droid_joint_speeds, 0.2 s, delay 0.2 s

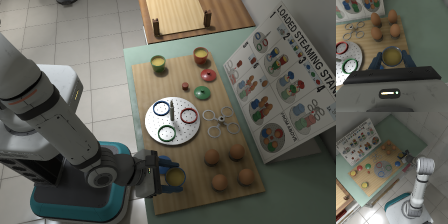R joints 33 30 130 117 36 25, 556 -178 87, 73 16 -66, 21 -98 0, 56. Torso joints 489. Camera 581 -386 770, -8 52 -85, 100 9 -4

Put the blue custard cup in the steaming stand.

[-0.35, -0.45, 0.27, -0.19, -0.10, 0.26, 0.55, 0.000]
